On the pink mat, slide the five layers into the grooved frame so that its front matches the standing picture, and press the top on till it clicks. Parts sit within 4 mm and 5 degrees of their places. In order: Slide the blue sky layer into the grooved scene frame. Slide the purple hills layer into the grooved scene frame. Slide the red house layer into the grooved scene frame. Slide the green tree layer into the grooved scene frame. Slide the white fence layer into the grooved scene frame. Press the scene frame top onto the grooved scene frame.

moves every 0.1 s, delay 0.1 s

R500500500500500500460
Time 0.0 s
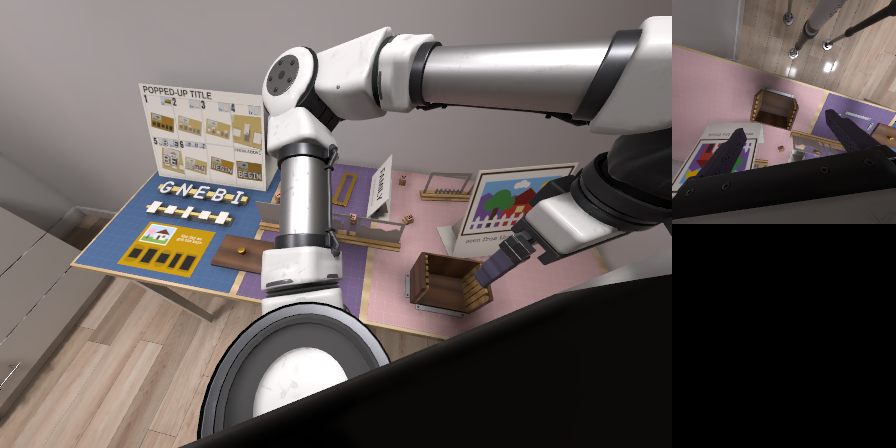C554 R561575285499600500405499468110e489541332 E482555

R494502505500496500460
R485506512500490500460
R475510520500479500500
R469513525500469500464
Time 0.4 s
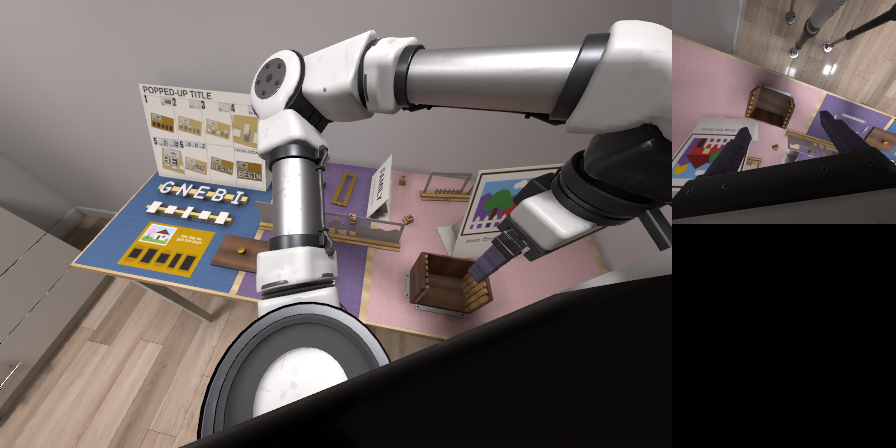C554 R558576288499600500409499459089e485542332 E482555

R466514527500461500500
R464514528500458500500
R464513528500458500500
R464513528500459500500
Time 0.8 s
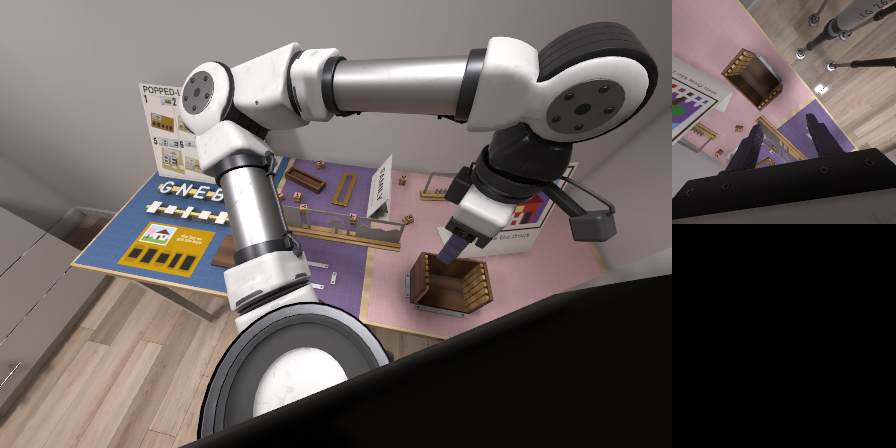C554 R544582299500600500443500418060e463544327 E482555

R465513528500459500500
R464514529500458500500
R464514529501458501500
R464514528501458501500
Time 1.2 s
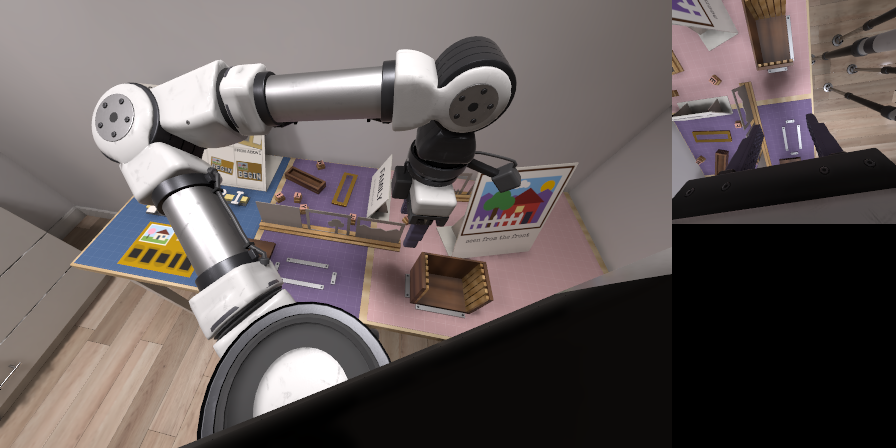C554 R529587310500600500498500400060e443545316 E482555

R464513528500459500500
R464513529500459500500
R464513529500458500500e475501470
R465514528501458500500
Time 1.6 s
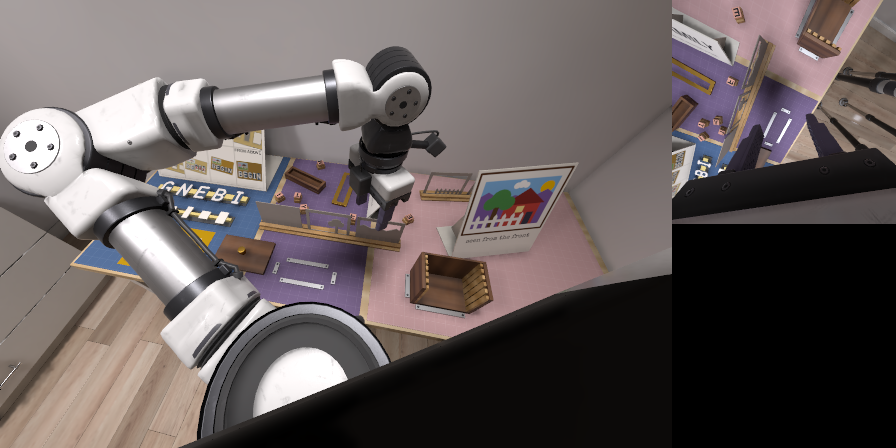C554 R515593321500600500554500416060e429545302 E482555

R465514528501459500500
R464514528500459500500
R464513528500458500500
R464513528501458500500
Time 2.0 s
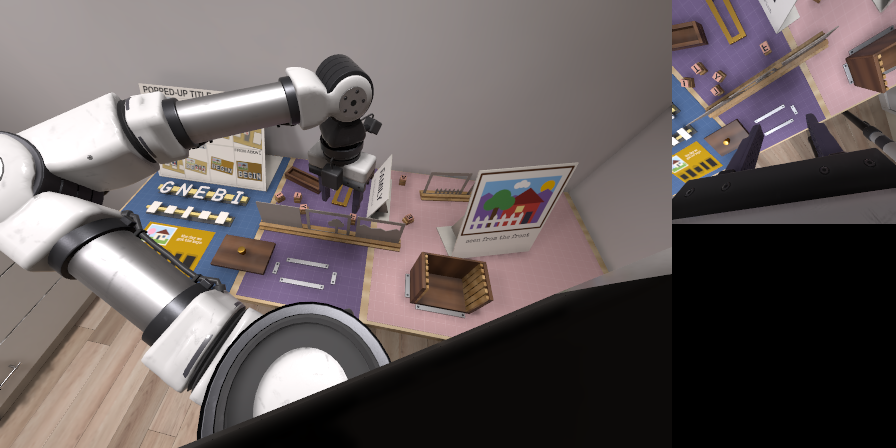C554 R500599333500600499591500460060e422544291 E482555

R464513529501459501500e491504487
R465514528500459500500e490517494
R465514528500458500500e492516496
R464514528500458500500
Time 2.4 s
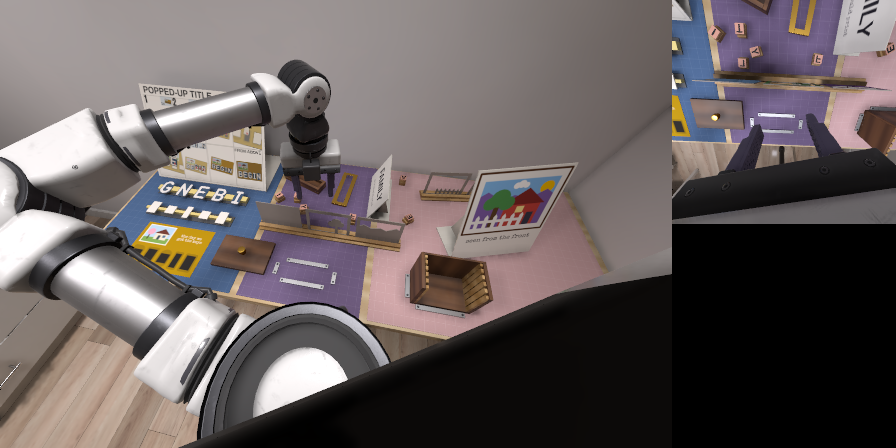C554 R486604344500600500599500517060e418546286 E482555

R464513528501458500500
R464513528501459500500
R465514528500459500500
R465514529500459500500
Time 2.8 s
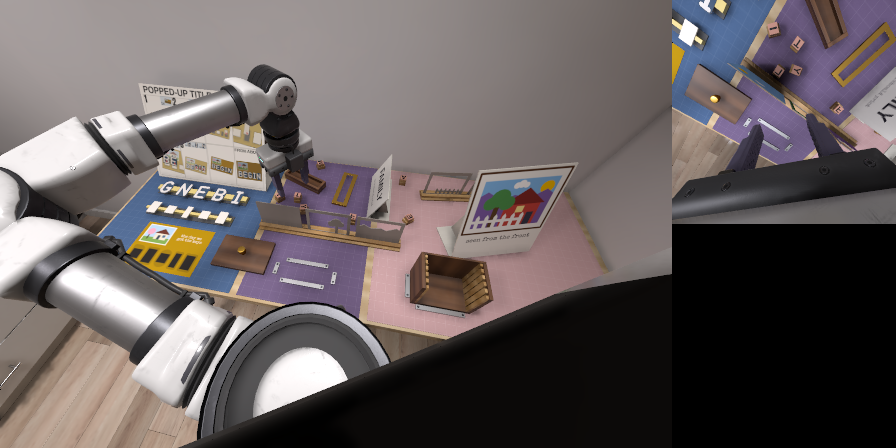C554 R471610355500600500572500569060e416548284 E482555

R466515527500460500500
R468517525501462501500
R476520519500472501500
R486522511500484500500
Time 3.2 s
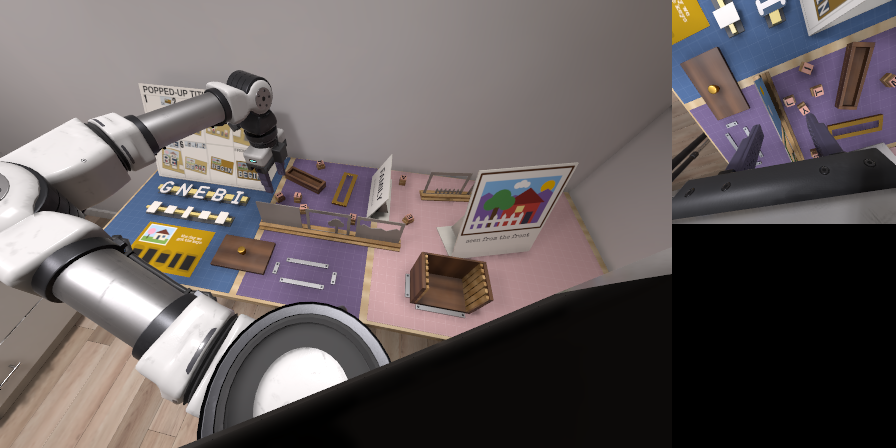C554 R458616366500600500526500597060e417548286 E482555

R495518505501494500500
R499509501501498500500
hold
hold
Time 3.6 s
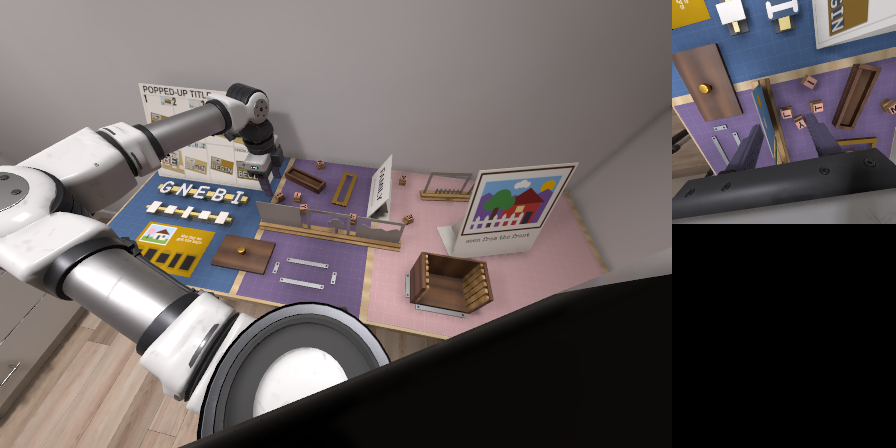C554 R455622367500600500516500599060e417551287 E482555

R500500500
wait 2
R498502490499500500461
R497505480498501501500
R496509476498501501500
R496512480498501500500
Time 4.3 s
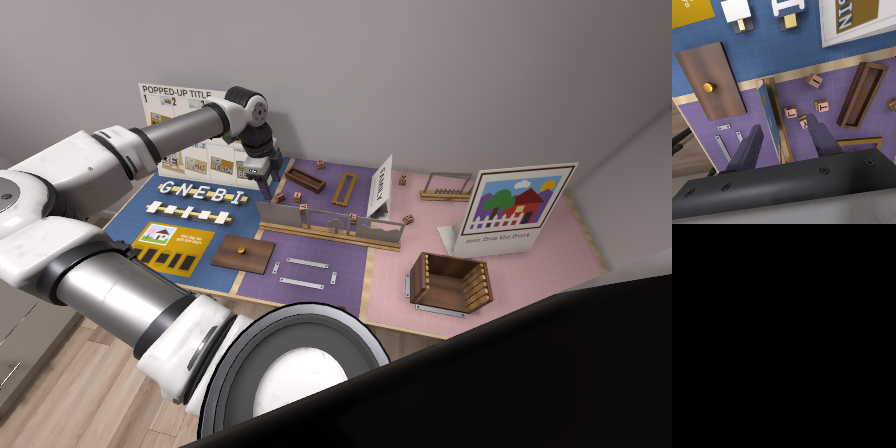C554 R455623364500600499517501599060e416551284 E482555

R497515487
R499516493e496510497
R500516497e498511502
R500515499
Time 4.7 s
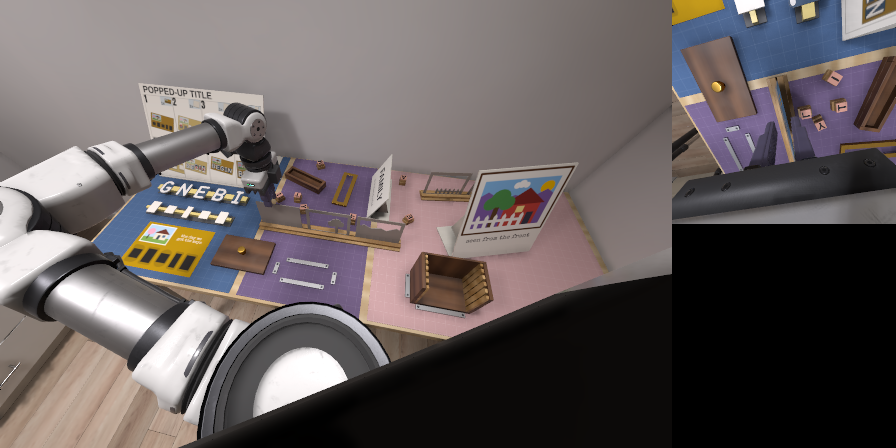C554 R454628358500600497518503598021e413553281 E482555

R500510500
hold
hold
hold
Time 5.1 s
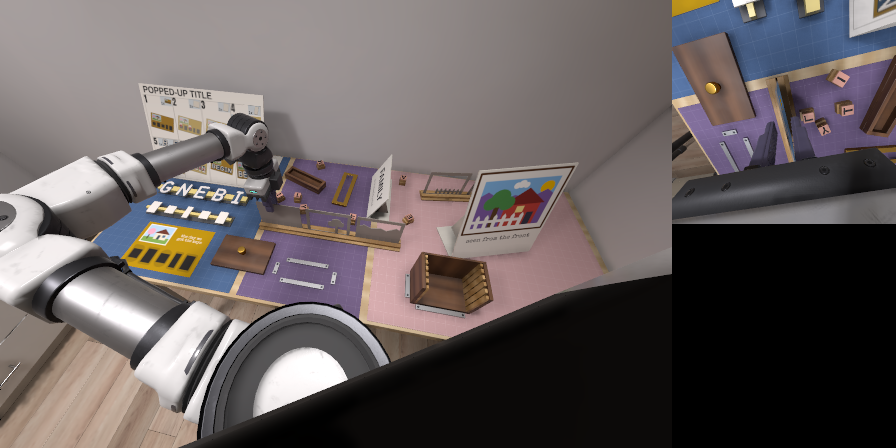C554 R454633358500600497518503598021e413555281 E482555

R500500500500500500479
hold
hold
hold
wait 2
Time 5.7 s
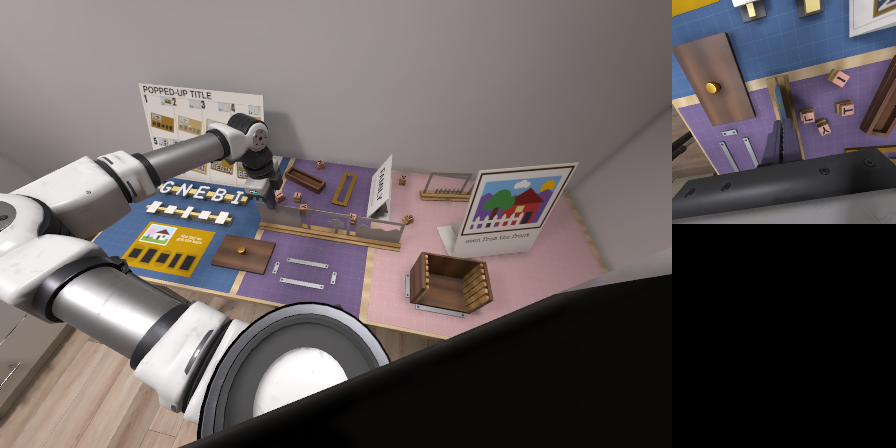C554 R454633357500600497518503598001e413555281 E482555

R500495500
R500485501
R500472501
R500460501
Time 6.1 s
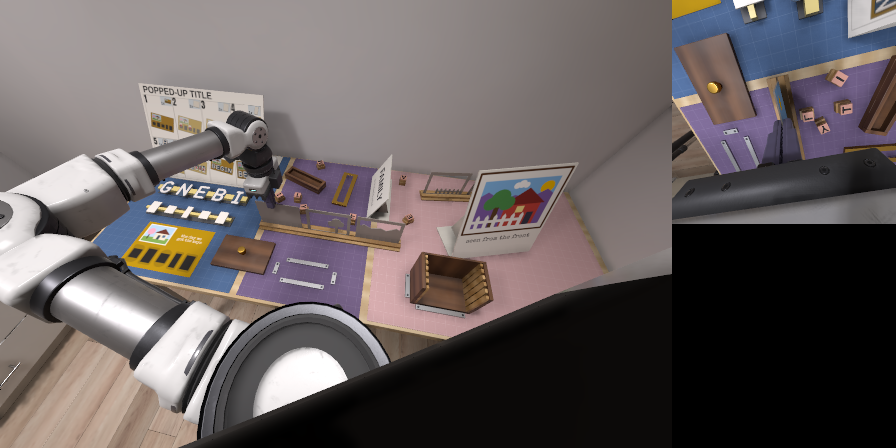C554 R454630358500600497518503598001e413554281 E482555

R500450501
R500444500e503485495
R499444495e500492493
R495447488e499490487
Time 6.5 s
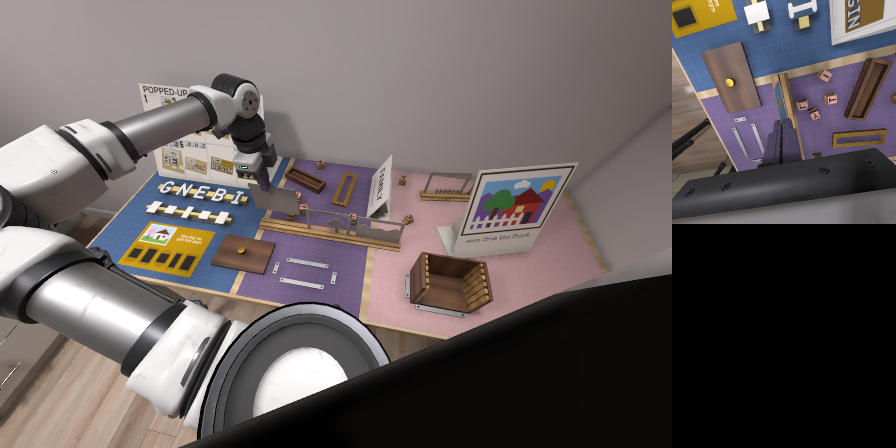C554 R454612358500600497518503598001e415546279 E482555

R505459480500509500500e500488485
R526479474500525500500e499495491
R545495472499537499500
R553501473499541499500
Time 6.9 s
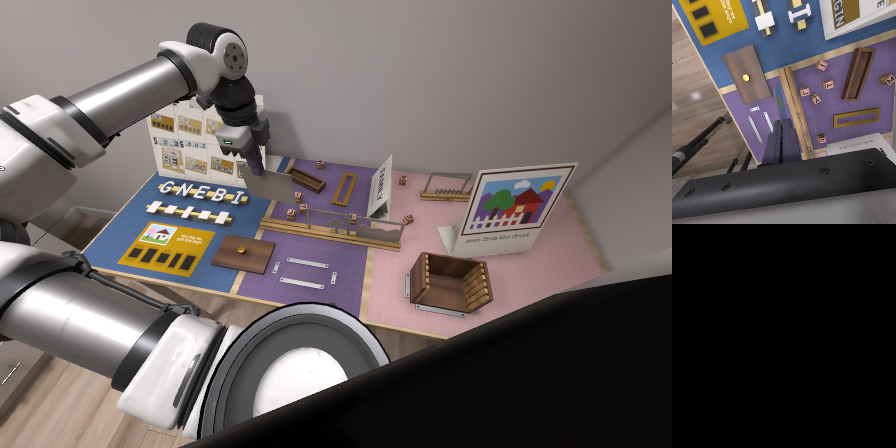C554 R457595351499600498532502595001e414543274 E482555

R555501475499542499500
R556501477500542499500
R556501478499542498500
R556501478499542498500e512509533
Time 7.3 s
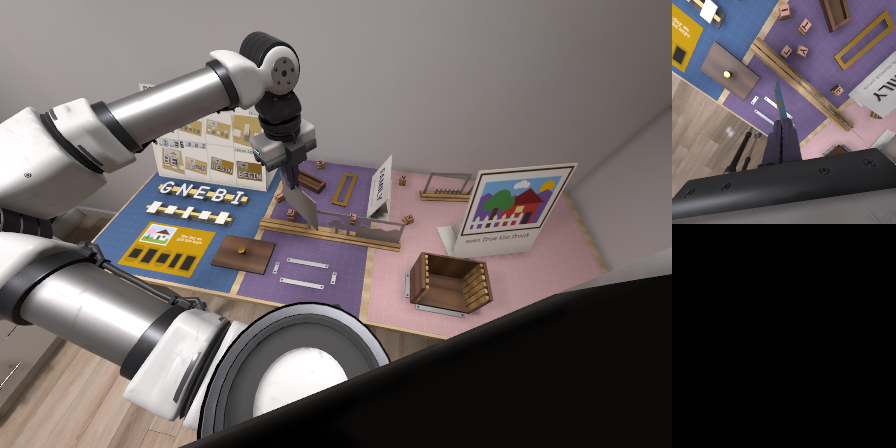C554 R479595341499600498579502562001e415545280 E482555

R555500478499542499500e515509537
R556500478500542499500e521500537
R556500479500542498500e527496538
R556500480500542498500
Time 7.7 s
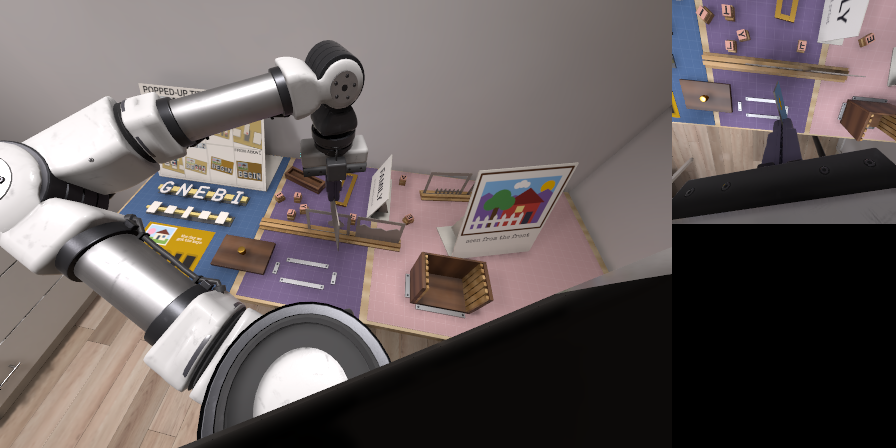C554 R501595332499600497600501507001e422547294 E482555

R556500481500542498500
R557501482500541499500
R557500482500541499500
R557500483500542499500
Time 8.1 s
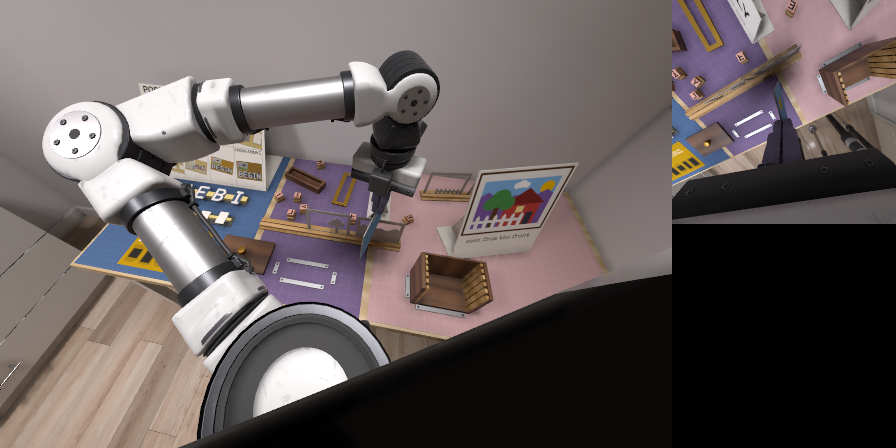C554 R524595324499600498587500450001e436546311 E482555

R557500484500542498500
R558500485500541498500e559509535
R558500485501541499500
R558500486501541499500
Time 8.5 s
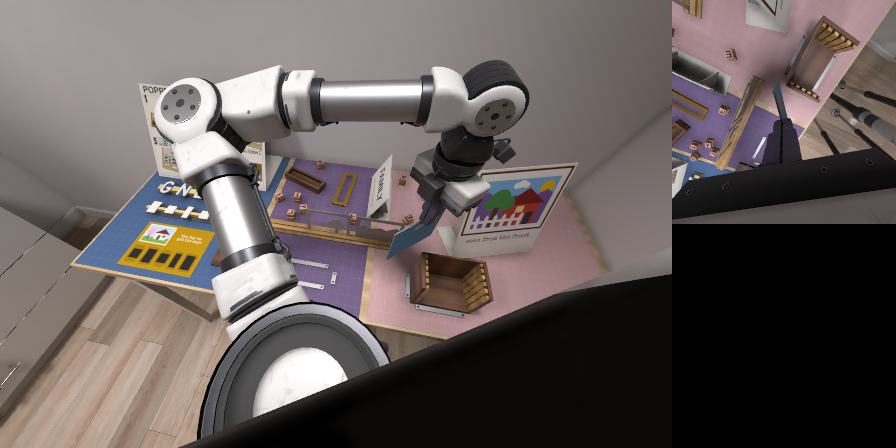C554 R547595318499600498545499411001e458548326 E482555

R553503487501538499500
R544509489501532499500
R531515493501522499500
R517519497500512499500
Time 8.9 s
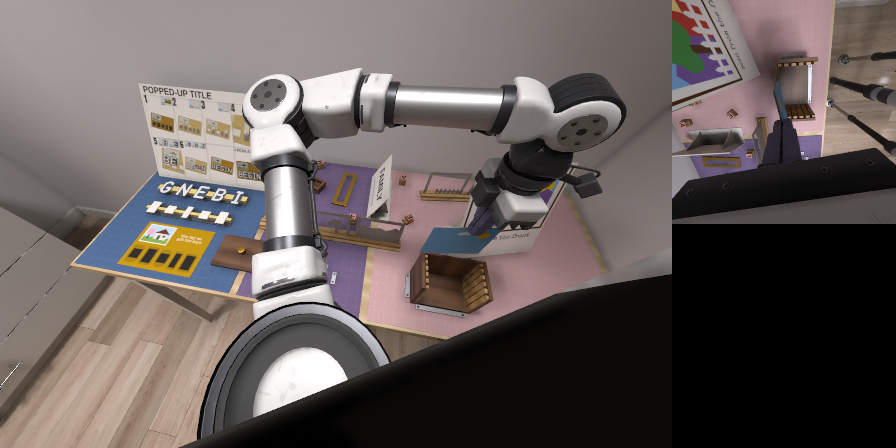C554 R568597313499600500493500400001e482550334 E482555

R507517499500505499500
hold
R500502500
hold
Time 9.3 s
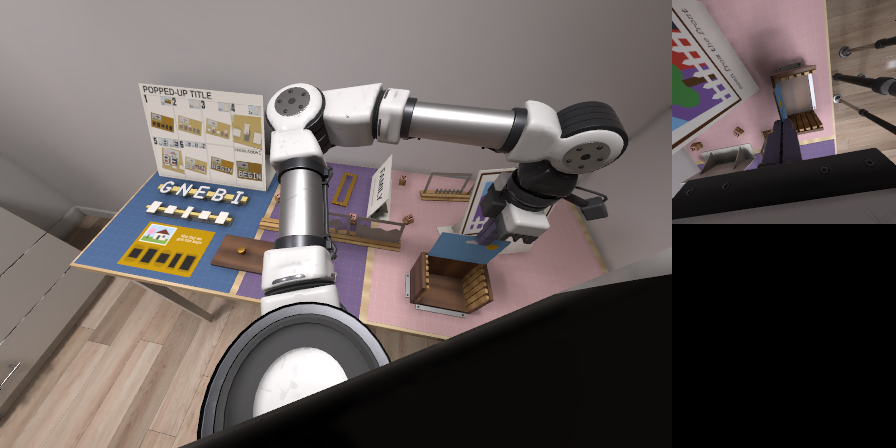C554 R573603312500600500482500402001e487554336 E482555

hold
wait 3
R500504499500500501500
R500507498
R501510498
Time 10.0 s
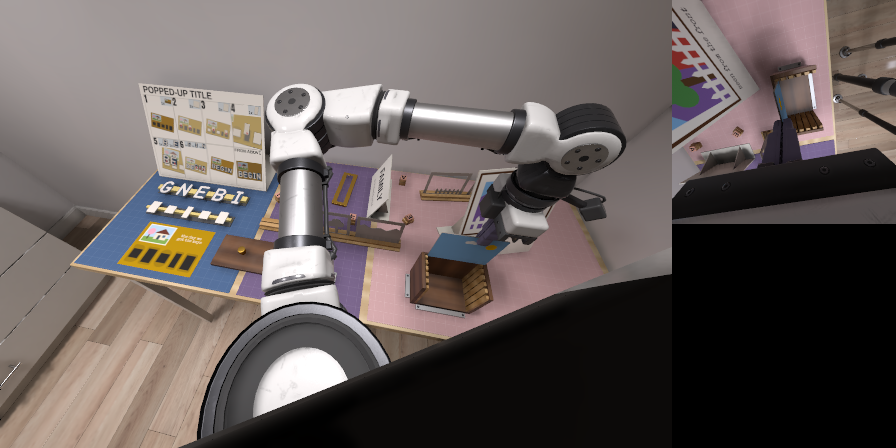C554 R573604312499600500482500402001e487554336 E482555

R501512499
R500517500
R499523500
R499532500
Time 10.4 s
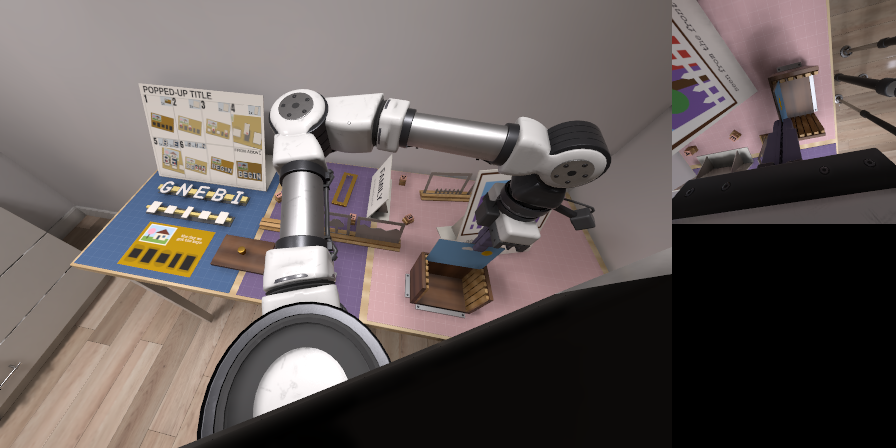C554 R573610311499600500482500402001e487556336 E482555

R500538500e499521504
R500538501e502522503
R500535500
R500526500
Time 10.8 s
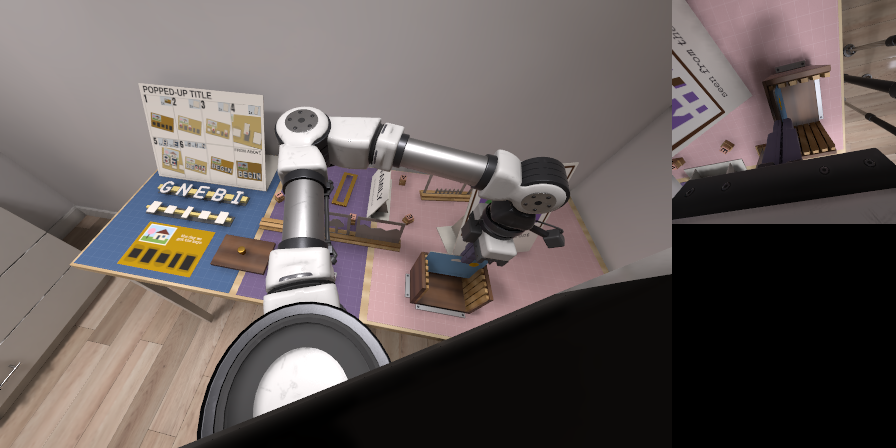C554 R573624312499600500482500402001e487563338 E482555

R500518500
R500511500
R500507500
R500504500
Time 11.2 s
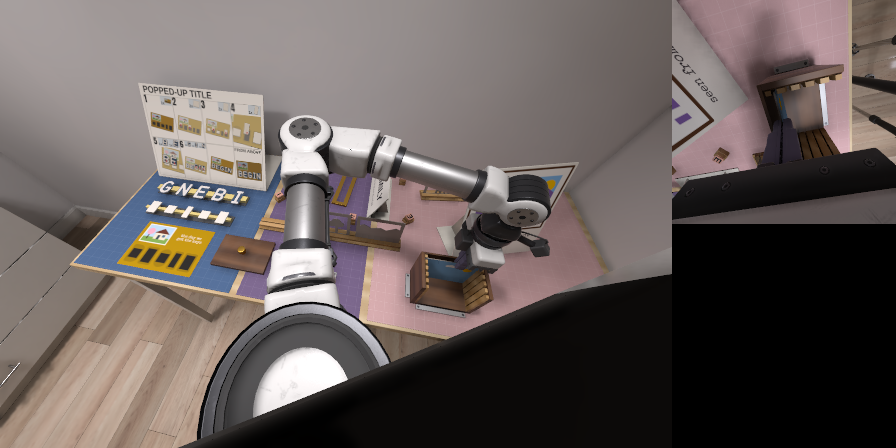C554 R573631311499600500482500402001e487567338 E482555

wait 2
R500502500500500500510
R500501500500500500507
hold
R500500500
hold
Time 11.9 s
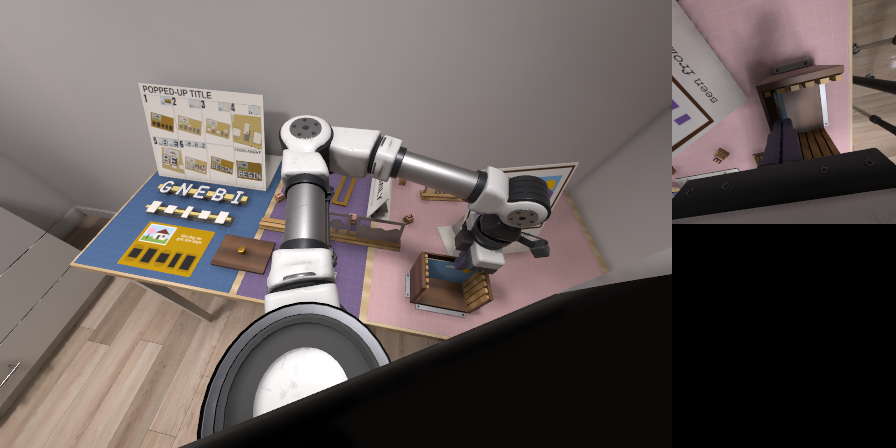C554 R573631311499600500482500402001e488567338 E482555

R500498501
R500487501
R500474500500500500540
R498462500500500500540
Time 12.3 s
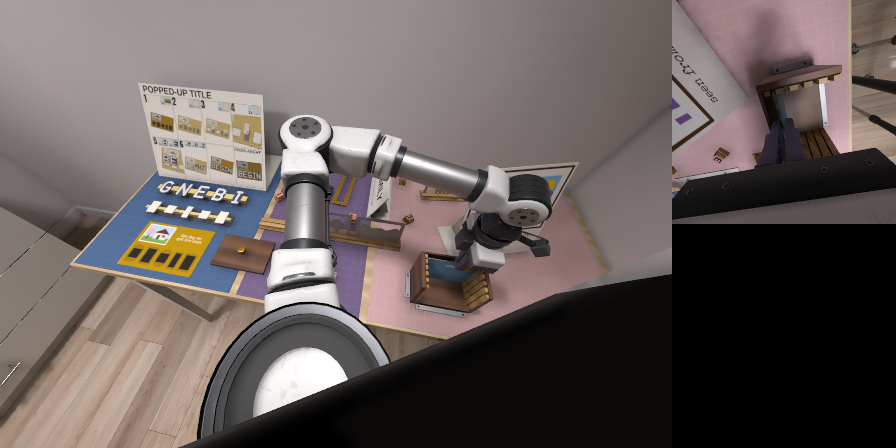C554 R573629311499600500482500402005e487566338 E482555

R493458500500500500540
R477463501500500500540
R460471503500500500539
R448479504
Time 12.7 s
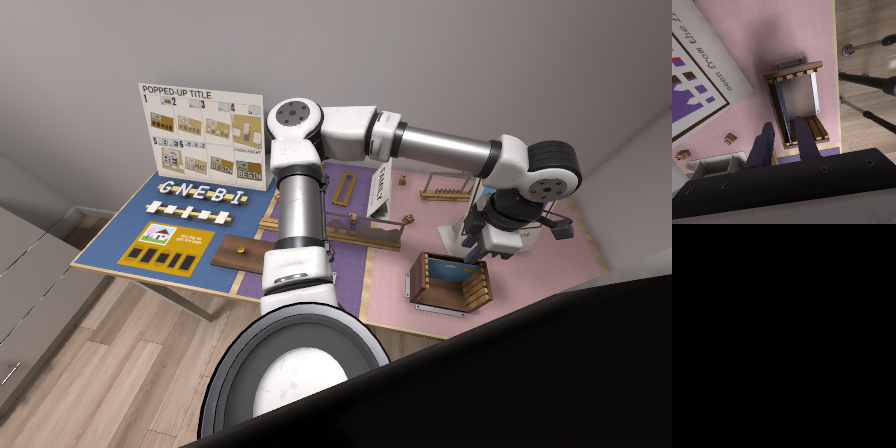C554 R569614312500600500482500402035e483559337 E482555

R443484504e441502484
R441488503e439505479
R441489504e438507474
R441489504e440505468
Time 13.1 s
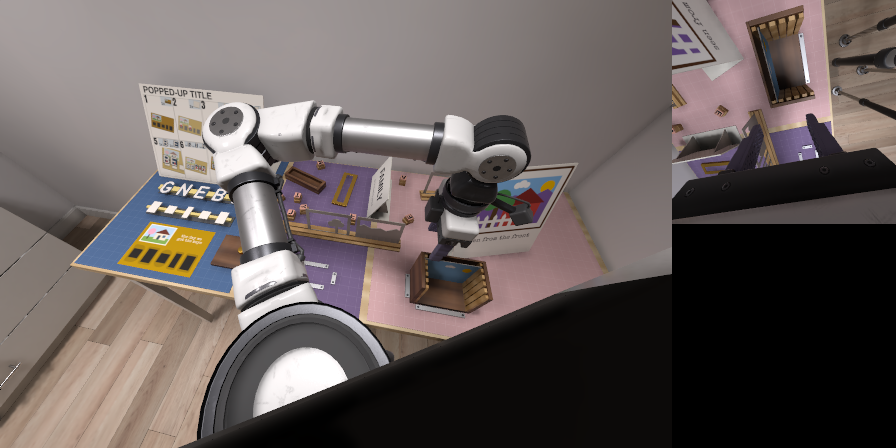C554 R547607313500600500482500402060e460559330 E482555

R441488504e439494458
R441488504e441490451
R441488504e445486443
R443489503500500501500e451492442
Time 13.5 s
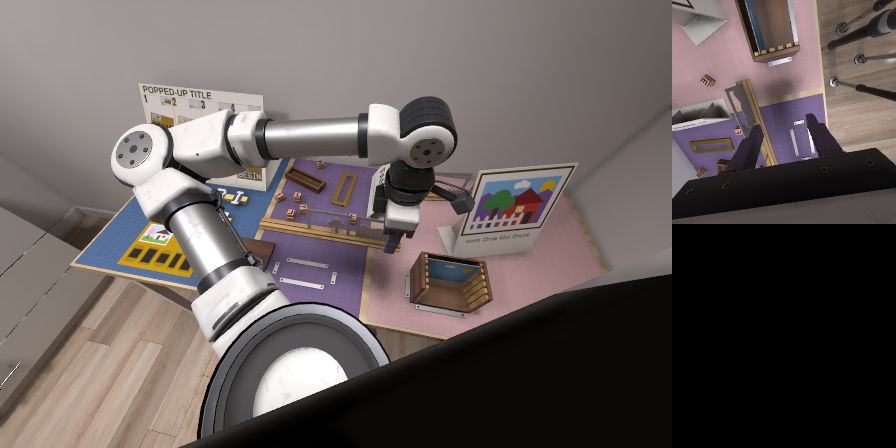C554 R524602314500600500482500402060e435558314 E482555

R446490503e458489439
R456491503e470494451
R468493502e481500466
R484497501
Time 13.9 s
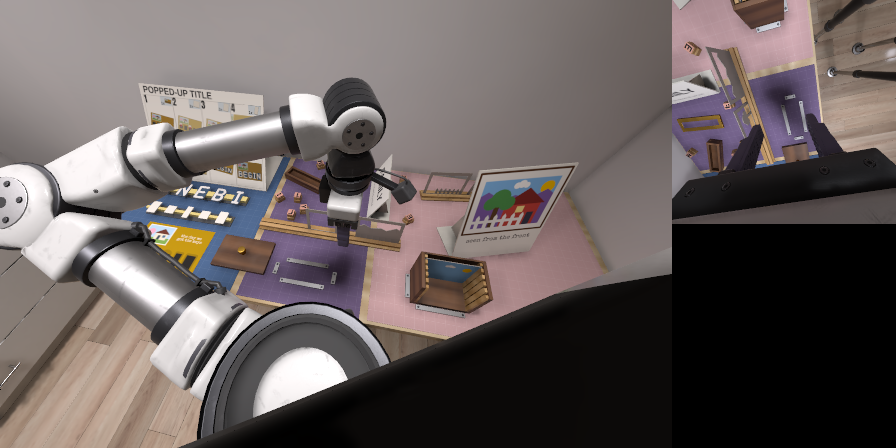C554 R503598315500600500482500402060e418554291 E482555

hold
hold
R500500500
hold
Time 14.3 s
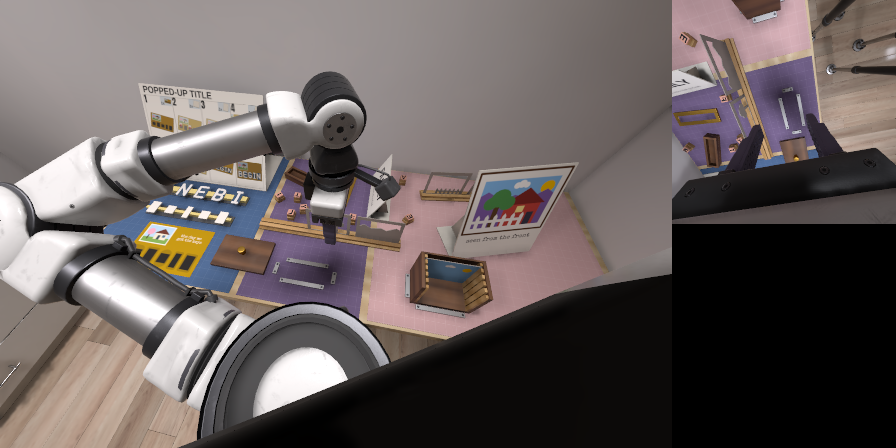C554 R499597316500600500482500402060e415555287 E482555

B500499498
B499497491
B498494481
B497490470
B496487460
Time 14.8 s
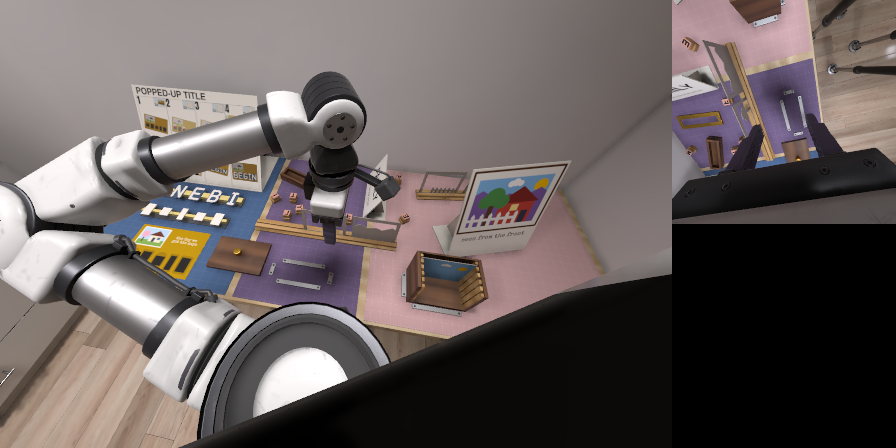C554 R499597316499600500482500402060e416555287 E482555

B494484450
B493482442
B492479435
B492477429
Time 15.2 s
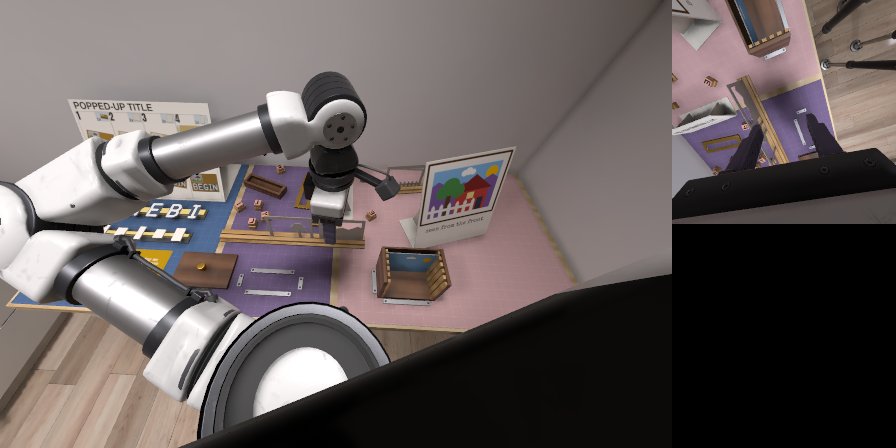C554 R499597316499600500482500402060e416555287 E482555

B491475423
B490475419
B490474417
B490474416
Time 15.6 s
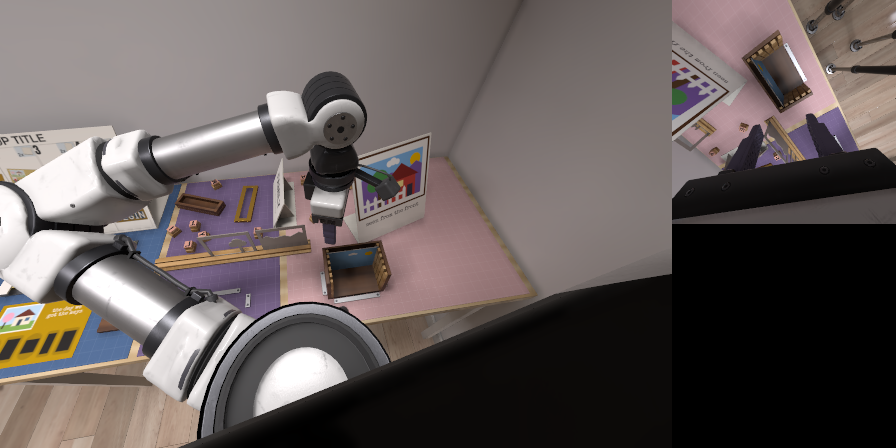C554 R499597316499600500482500402060e415555287 E482555

B490473417
B490474419
B491475422
B491477426
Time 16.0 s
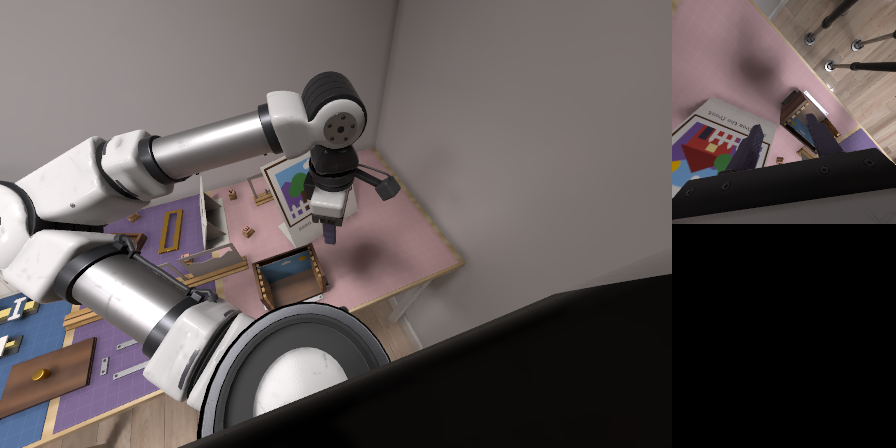C554 R499597316499600500482500402060e415555287 E482555

B492479432
B493481439
B494483447
B495486456
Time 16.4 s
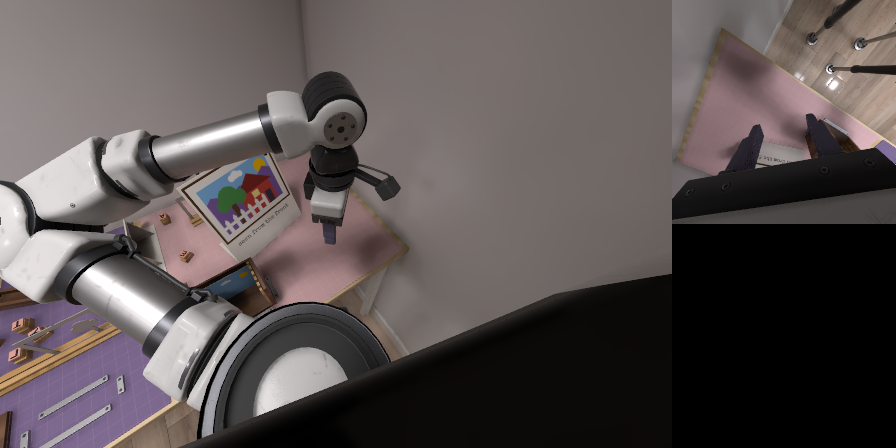C554 R499597316499600500482500402060e415555287 E482555

B496489466
B498492477
B499496487
hold
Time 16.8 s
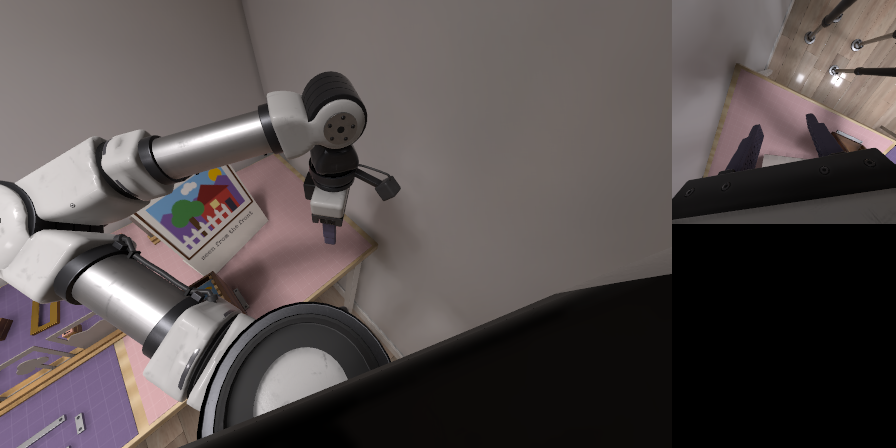C554 R499597316499600500482500402060e415555287 E482555

hold
hold
hold
hold
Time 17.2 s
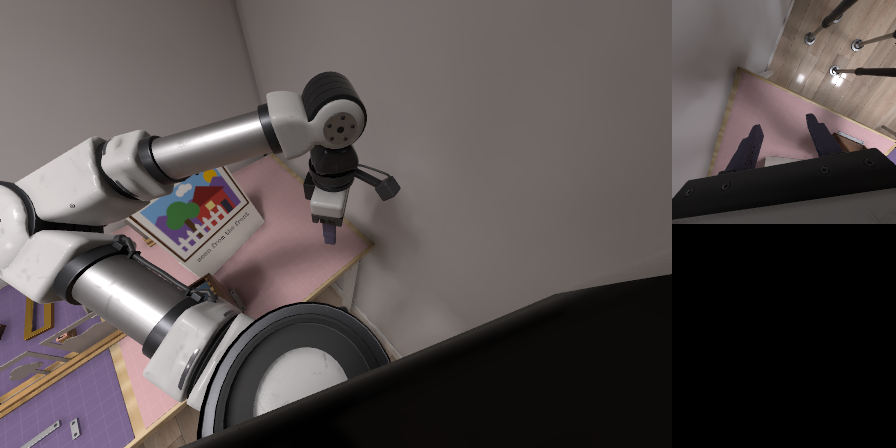C554 R499597316499600500482500402060e415555287 E482555

E508499
E531498
E565495
E600493
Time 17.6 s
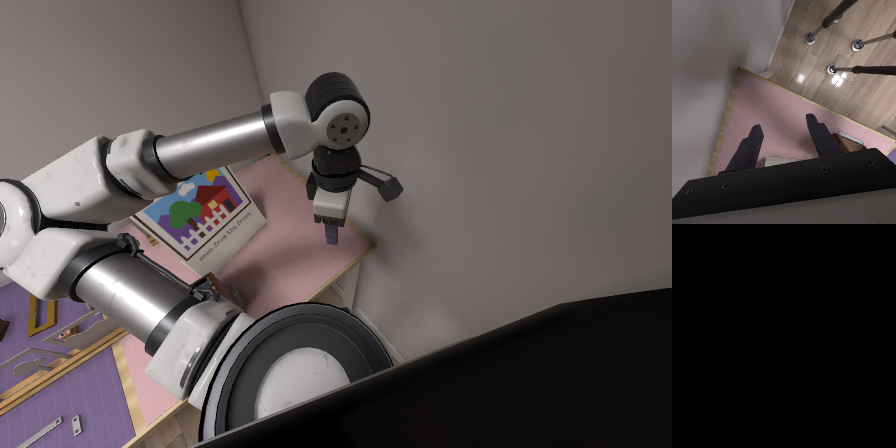C554 R501597316499600500479500402060e417555289 E483555

E624491
E633491
E623491
E597493
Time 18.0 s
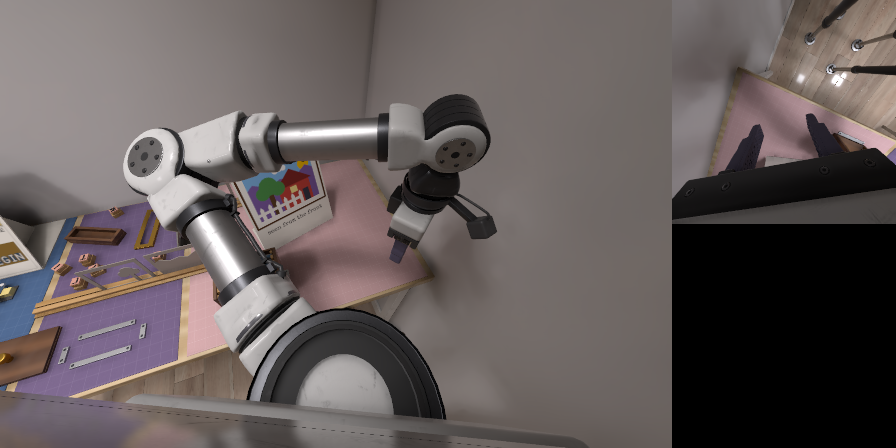C552 R537597307499600500439500421060e450556319 E509553

E560496
hold
hold
hold
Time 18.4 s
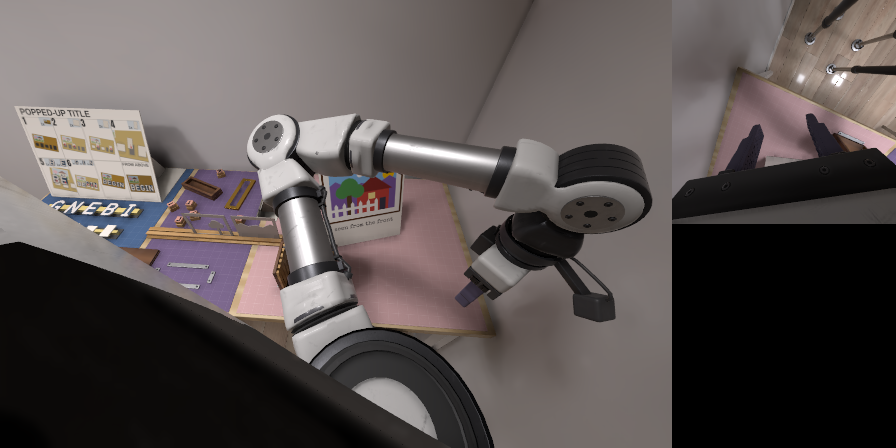C551 R559598290500600501417500445060e481556330 E527551

hold
hold
hold
R489502508500498500500e479492490
R478504517500496500500e460493483
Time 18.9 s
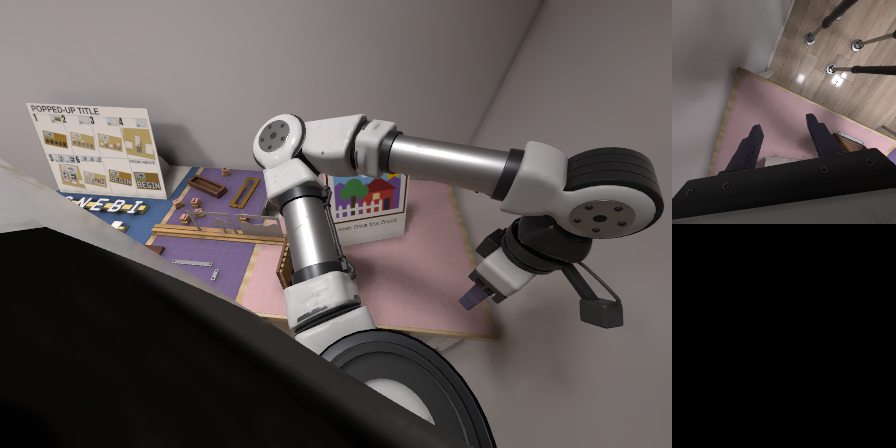C551 R560598290500600501416500446060e482556330 E528551

R465506526500493500500
R460507531500491500500e441509471
R456508534500489500500e437504461
R454508533501488500500e441505457
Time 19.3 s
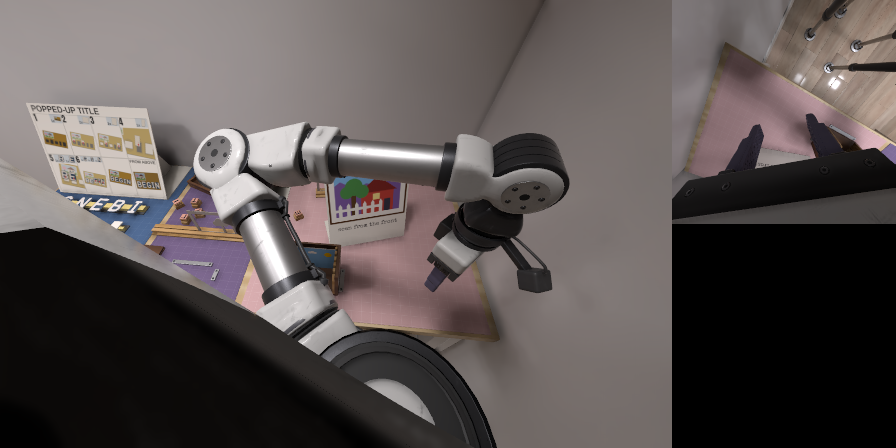C551 R546600300500600500422500437060e463557322 E528551

R452508531501488500500e446501452
R451508530500488500500e453504451
R451507530500488501500e460509455
R451508528500489501500e466514458
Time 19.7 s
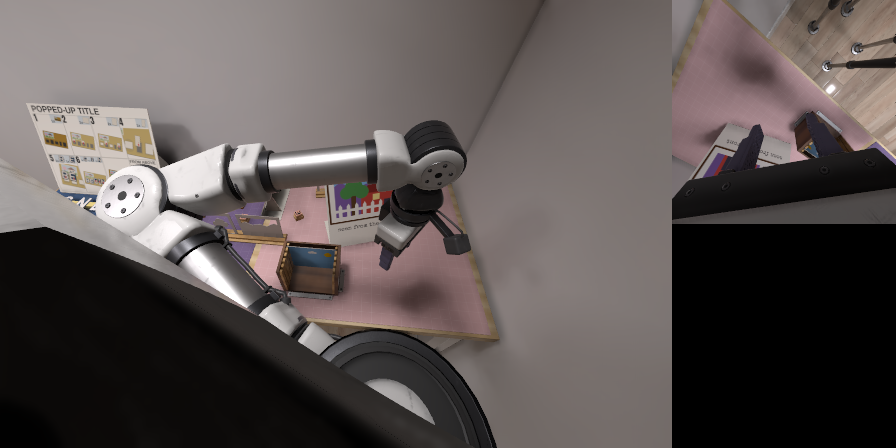C551 R526604313500600500434500425060e440558303 E528551

R450508527500489501500e470500453
R449508526500488500500e475497453
R448507525501488500500
R449507524501488500500
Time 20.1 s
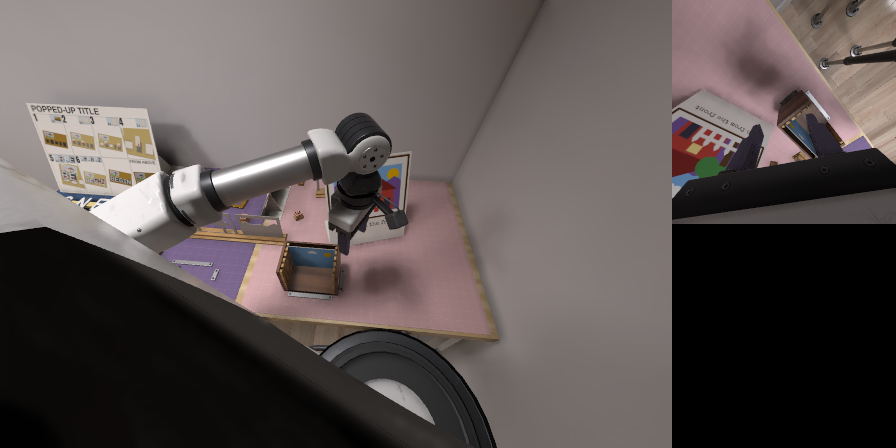C551 R506607324500600500447500415060e428561285 E528551

R448508523500488501500
R448508522500488501500
R448508523500489501500
R448508523500489500500
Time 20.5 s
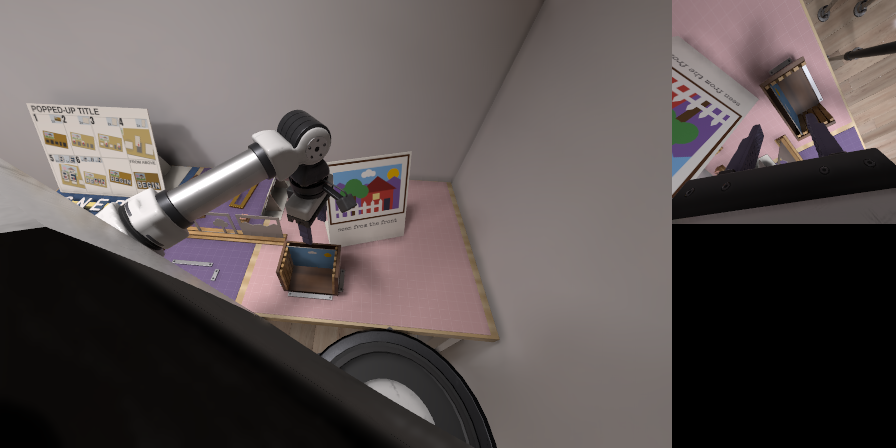C551 R485610332500600500462500408060e422565271 E528551

R448508523500489500500
R448508522501488500500
R449507523501488501500
R449508523500488501500
